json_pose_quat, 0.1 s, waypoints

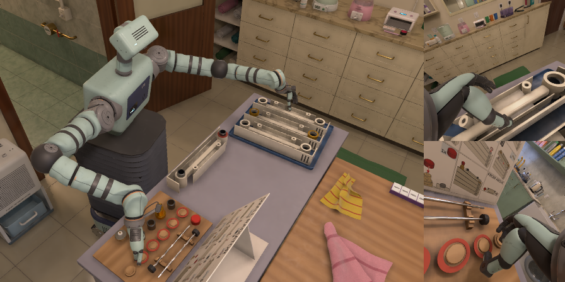R 434 -567 881, 0 0 -100, 42 -91 0, 31, tips 12 9 91, 13 69 92, 5 36 62. L 747 379 932, 41 -17 -90, -17 -98 11, 66, tips 13 0 104, 18 -79 105, 3 -79 105. Base. Camera 821 -1034 1968, -23 68 -69, 93 36 4
{"right": {"position": [0.434, -0.567, 0.881], "rotation": [0.002, 0.976, 0.217, 0.001], "gripper": 0.031, "thumb": [0.012, 0.009, 0.091], "index": [0.013, 0.069, 0.092], "middle": [0.005, 0.036, 0.062]}, "left": {"position": [0.747, 0.379, 0.932], "rotation": [0.071, 0.972, -0.069, 0.215], "gripper": 0.066, "thumb": [0.013, 0.000, 0.104], "index": [0.018, -0.079, 0.105], "middle": [0.003, -0.079, 0.105]}, "base": [0.000, 0.000, 0.000]}

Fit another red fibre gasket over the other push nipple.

{"right": {"position": [0.433, -0.565, 0.875], "thumb": [0.012, 0.010, 0.091], "index": [0.013, 0.068, 0.092], "middle": [0.005, 0.036, 0.061]}, "left": {"position": [0.747, 0.380, 0.932], "rotation": [0.071, 0.973, -0.070, 0.207], "gripper": 0.065, "middle": [0.004, -0.078, 0.105]}, "base": [0.000, 0.000, -0.001]}
